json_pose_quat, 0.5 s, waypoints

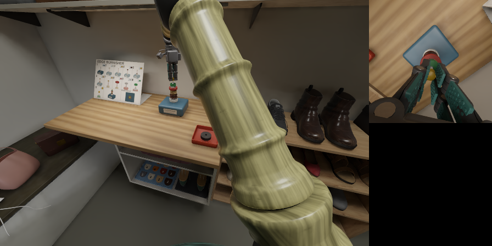R 909 -352 234, 0 -1 -100, 98 -20 0, 13. Head -27 36. Camera 128 -40 502, 72 -36 -59, -45 -89 0
{"arm": {"position": [0.909, -0.352, 0.234], "rotation": [0.003, 0.773, 0.634, -0.001], "gripper": 0.013}, "head": [-0.465, 0.629]}

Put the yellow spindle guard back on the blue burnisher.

{"arm": {"position": [0.911, -0.353, 0.222], "gripper": 0.000}}
